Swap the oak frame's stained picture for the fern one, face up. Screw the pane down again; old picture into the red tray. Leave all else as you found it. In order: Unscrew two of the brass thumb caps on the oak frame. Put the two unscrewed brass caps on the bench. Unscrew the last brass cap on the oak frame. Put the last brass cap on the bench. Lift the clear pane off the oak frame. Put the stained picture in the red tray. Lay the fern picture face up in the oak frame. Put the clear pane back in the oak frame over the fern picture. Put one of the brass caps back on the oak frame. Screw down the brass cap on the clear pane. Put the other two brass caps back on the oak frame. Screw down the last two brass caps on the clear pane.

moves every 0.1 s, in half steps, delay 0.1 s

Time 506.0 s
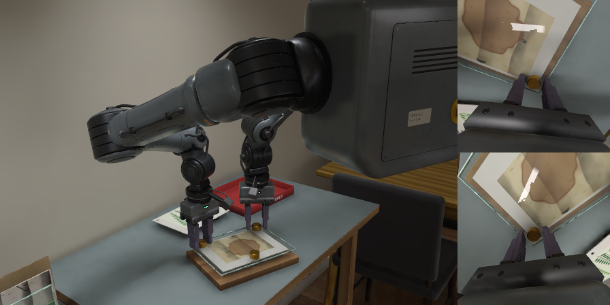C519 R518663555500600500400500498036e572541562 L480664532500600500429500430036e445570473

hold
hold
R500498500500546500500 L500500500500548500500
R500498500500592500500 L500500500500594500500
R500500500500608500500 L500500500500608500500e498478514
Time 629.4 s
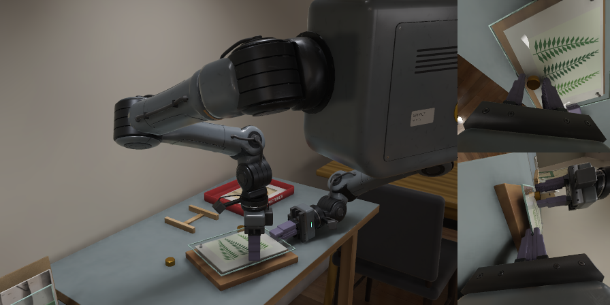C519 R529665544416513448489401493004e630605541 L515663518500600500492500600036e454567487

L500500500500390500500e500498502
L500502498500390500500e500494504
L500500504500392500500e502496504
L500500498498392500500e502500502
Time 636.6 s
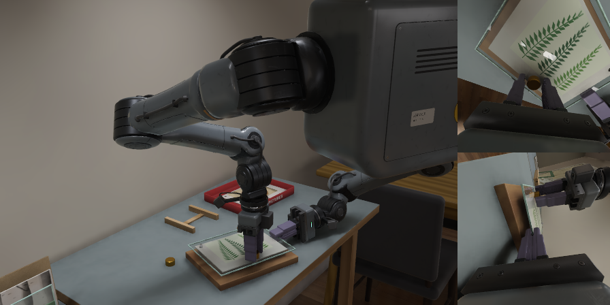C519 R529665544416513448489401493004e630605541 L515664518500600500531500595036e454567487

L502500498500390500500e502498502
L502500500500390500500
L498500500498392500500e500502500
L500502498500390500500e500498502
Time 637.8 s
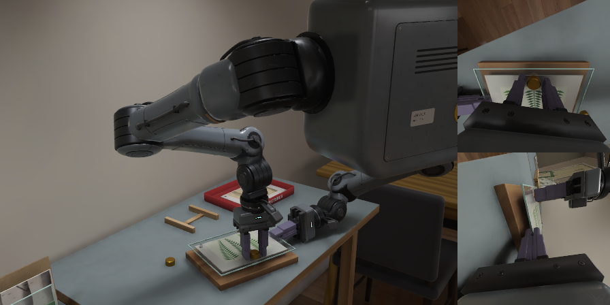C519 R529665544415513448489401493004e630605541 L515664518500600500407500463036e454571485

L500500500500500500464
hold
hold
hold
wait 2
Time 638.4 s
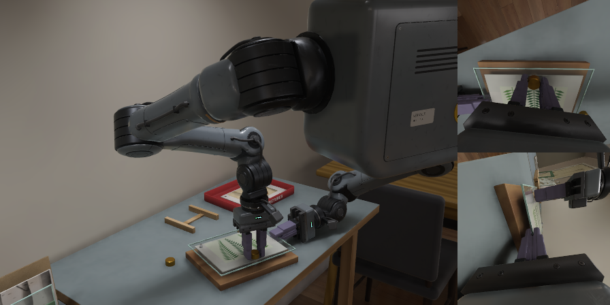C519 R529665544415513448489401493004e630605541 L515664518500600500407500463025e454571485

hold
hold
L500500500500540500500
L500500500500582500500e500478514
L500500500500594500500
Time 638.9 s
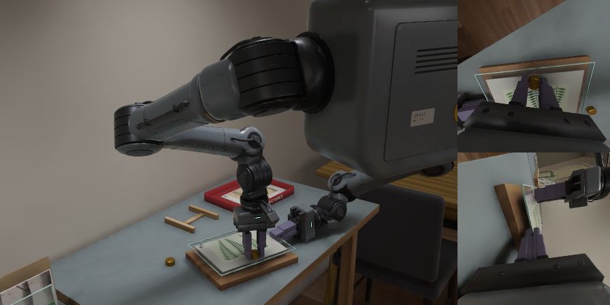C519 R529665544416513448489401493004e630605541 L515664518500600500401500484025e454570485

L500500500500596500500
L500500500500596500500
L500500500500596500500e500476514
L498500500500596500500
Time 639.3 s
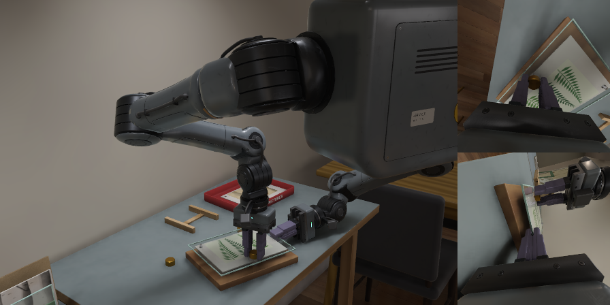C519 R529665544416513448489401493004e630605541 L515664518500600500416500554025e454566488

L498500500500596500500
L498500500500596500500
L498500500500596500500e504474516
L498500500500596500500
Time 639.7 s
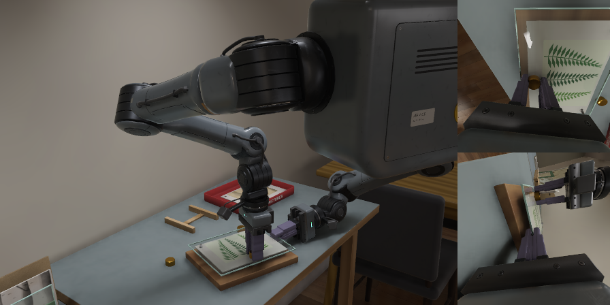C519 R529665544415513448489401493004e630605541 L515664518500600500473500596025e455561491

L498500500500596500500
L498500502500596500500e508474517
L498500502502598500500
L498500502502598500500
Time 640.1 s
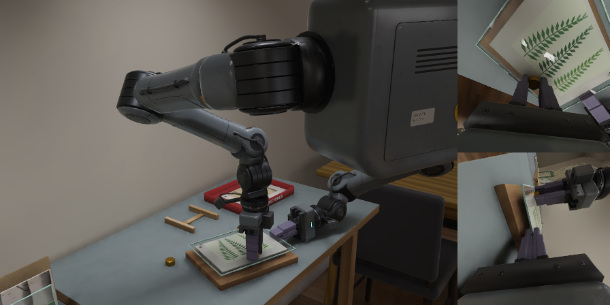C519 R529665544415513448489401493004e630605541 L515664518501600499544501590025e456556495

L498500502502590500500
L498500502502556500500e507482511
L498500502502520500500
hold
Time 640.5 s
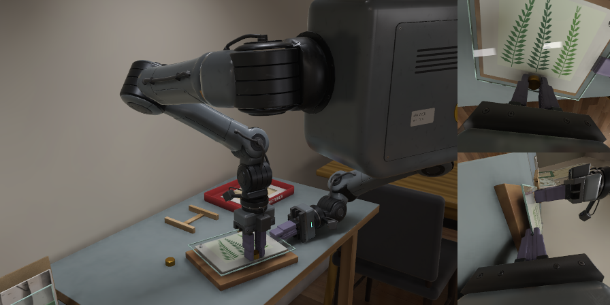C519 R529665544415513448489401493004e630605541 L515664518500600499583500556025e458551498

hold
L498500502502548500500
L498500502502586500500
L498500502500562500500
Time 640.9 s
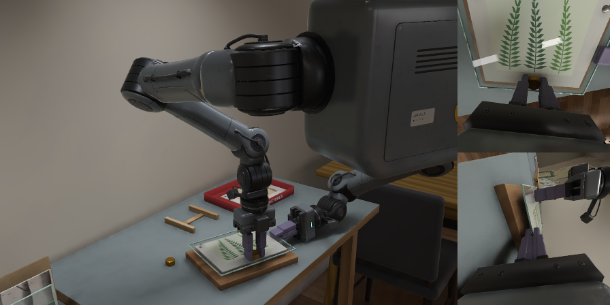C519 R529665544415513448489401493004e630605541 L515664518500600499594500535025e459550498

L500500502500524500500
hold
hold
L500500502502532500500e498506496
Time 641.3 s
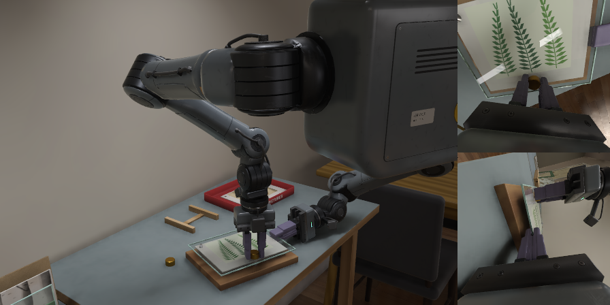C519 R529665544415513448489401493004e630605541 L515664518500600499598500518025e460548500

L500500502502562500500
L500500502500574500500e502494504
L500500502500572500500e496504496
L500500500500546500500
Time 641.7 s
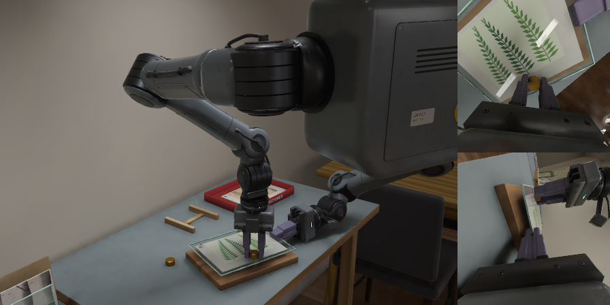C519 R529665544415513448489401493004e630605541 L515664518500600499597500475025e460548500

hold
hold
R500502500502500498511 L500500500500502500517
hold
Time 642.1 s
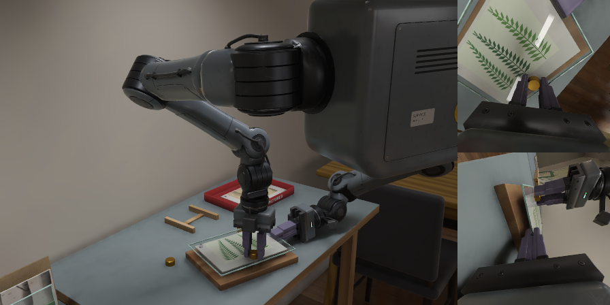C519 R529665544415513448489401493004e630605541 L515664518500600500593500463025e459549499

hold
hold
R500500500
hold
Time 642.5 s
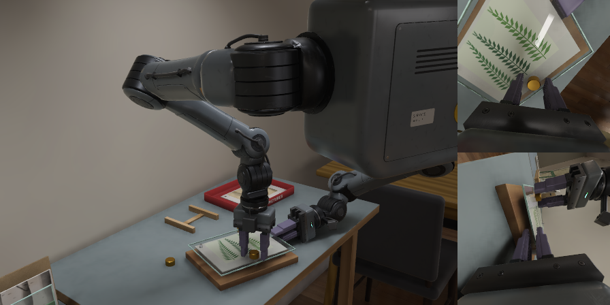C519 R529665544416514448488401493015e631605541 L515664518500600500593500463042e459549499

L500498500
L500492500
R500498500 L498484500500496500500
R504498504 L496472500500484500500
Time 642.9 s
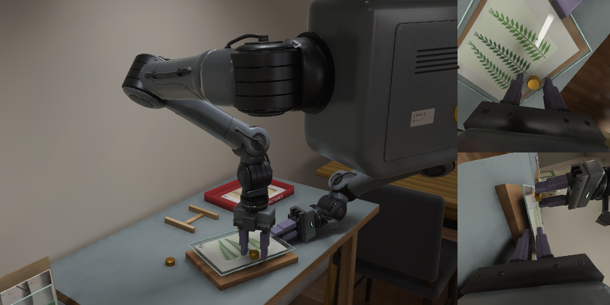C519 R529665544416514448488401492015e631605541 L515663518500600500593500463042e459548499

R511498507 L494462499500468500500
R522498514 L484460502500444500500
R528496517 L474466505500424500500
R528494517502500496500 L464476506500410500500
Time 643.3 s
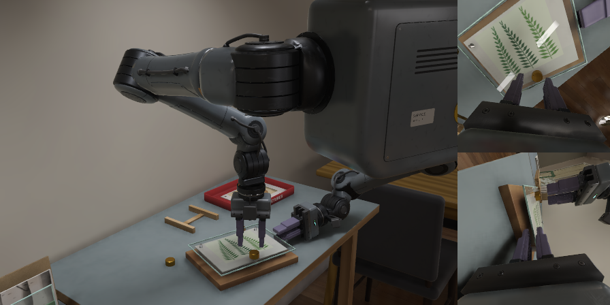C519 R532664546416514448488401492015e632605541 L512655518500600500600500495042e455545496

R524490515505500491500 L457484507500404500500
R517484510509498487500 L451490508500400500500
R511478507510498483527 L449496510500400500500e472504463
R507474505512500481500 L449498510500400500500e476502467
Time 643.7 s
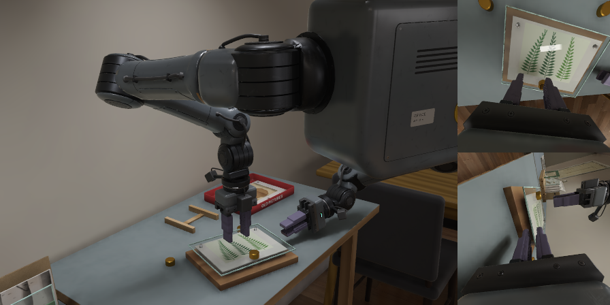C519 R537661549417523449480403488015e639603542 L502651520500600500577500564042e448546488

R506474503514500482500 L451500510500400500500
R505476506518498486500 L449502508500400500500
R503476506527492489500 L449500508498400500500
R501474506542482499500 L449500510500402500500
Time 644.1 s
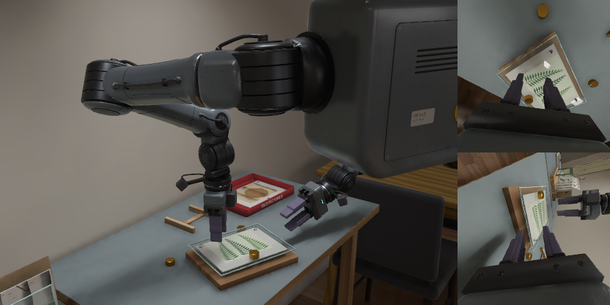C519 R538656550422540452469408475042e647601542 L491651522500600500511500599042e442548480

R497476508557470509500 L449500510500402500500e487506473
R493480511571458518500 L449500508500400500500e487504473
R487482514579448523500 L447500510500400500500e489506475
R483486514579442525500 L449502508500400500500
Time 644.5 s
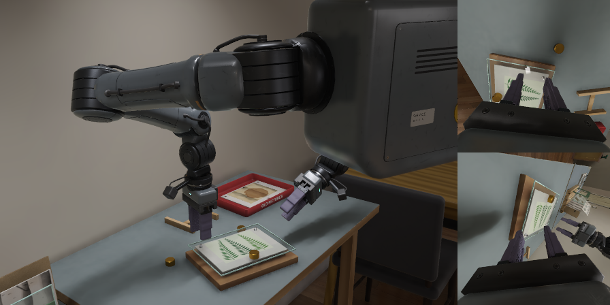C519 R537651552430556456488430430042e649595547 L479651524500600500439500579042e439549473

R480490514577438523500 L451500510500400500500
R476496515575436522500 L451502510500400500500
R474498517573432520500 L449504508500402500500
R476500517571428518500 L453512507500402500500e496510486
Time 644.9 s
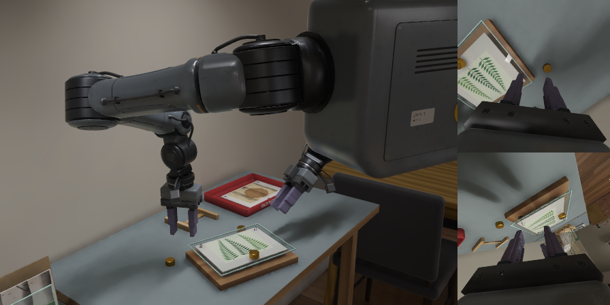C519 R532649556439569462537482409042e644589555 L468652526501600500401500515042e437552468

R476500515568426516500e452462538 L459518509500400500500e499512494
R478504515566424515500 L470528505500404500500
R476504517562420513500 L480534502500414500500
R476504515557418509500 L490528501500436500500
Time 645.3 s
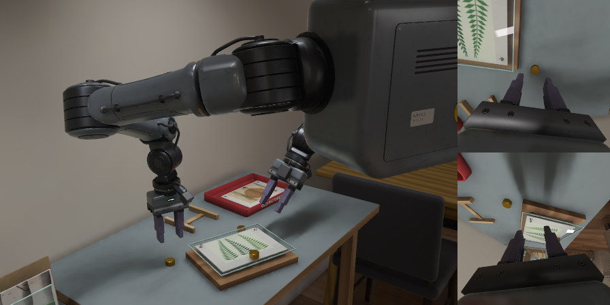C519 R527650559451581469580529448042e633581563 L460657528500600500417501445042e437556465

R474502517555416508500 L496518502500460500500
R476502517553412506500 L500508502500480500500
R476502517551410504500
R476502515545410503500 L500500500
